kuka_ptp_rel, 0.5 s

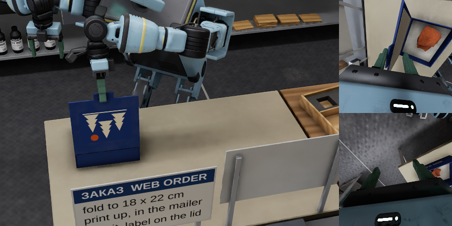R joints 149 60 -88 122 -66 103 -134, 402 -266 211, 1 1 -100, -33 94 0, 90. L joints 149 9 -91 69 -90 103 2, 608 69 273, 31 21 -93, -76 -52 -37, 42. Torso joints 316. Base. Camera 1738 738 1293, -71 -28 -64, -38 92 2

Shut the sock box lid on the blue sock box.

R: PTP_REL {A1 0.08, A2 -0.12, A3 0.04, A4 -0.09, A5 0.07, A6 0.06, A7 0.06}
L: PTP_REL {A1 0.65, A2 -4.46, A3 -4.04, A4 22.53, A5 -2.36, A6 -0.76, A7 25.48}
L: GRIP(41.7)
